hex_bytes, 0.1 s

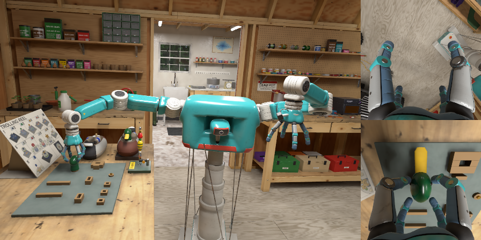R -526 486 1131, 1 100 0, 78 0 -62, 57, tips 0 -35 123, 36 0 123, 0 35 123, -35 0 123. L 428 268 867, 0 100 0, -99 0 13, 126, tips 0 73 123, 73 0 123, 0 -73 123, -73 0 123. Base. Camera 569, 1 23 97, 100 -4 0

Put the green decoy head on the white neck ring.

8008008008008008009A78008228007E1800801800800800817800800800800800800800800000800800800800800800800800800800800800800800800
